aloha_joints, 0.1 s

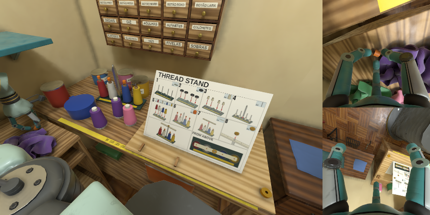R joints 154 56 -114 102 -110 149 76, 336 -337 1229, 0 0 -100, 0 100 0, 142, tips 0 -82 147, 71 41 147, -71 41 147. L joints 86 107 -97 54 -113 98 -152, 106 818 870, 0 1 -100, 37 -93 -1, 27, tips 0 22 147, 19 -11 146, -19 -11 147. Torso joints 316. Base. Camera 92 50 1360, 63 43 -65, 57 -82 0
[1.504, 1.860, -1.687, 0.934, -1.975, 1.719, -2.650, 0.19, 0.000, 0.022, 0.147, 0.019, -0.011, 0.146, -0.019, -0.011, 0.147, 2.691, 0.980, -1.983, 1.785, -1.928, 2.604, 1.329, 1.00, 0.000, -0.082, 0.147, 0.071, 0.041, 0.147, -0.071, 0.041, 0.147, 0.316, 0.000, 0.000, 0.000]

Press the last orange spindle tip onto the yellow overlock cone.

[1.521, 1.858, -1.725, 0.933, -1.953, 1.691, -2.637, 0.20, 0.000, 0.022, 0.147, 0.019, -0.011, 0.146, -0.019, -0.011, 0.147, 2.692, 0.981, -1.983, 1.785, -1.928, 2.604, 1.329, 1.00, 0.000, -0.082, 0.147, 0.071, 0.041, 0.147, -0.071, 0.041, 0.147, 0.316, 0.000, 0.000, 0.000]
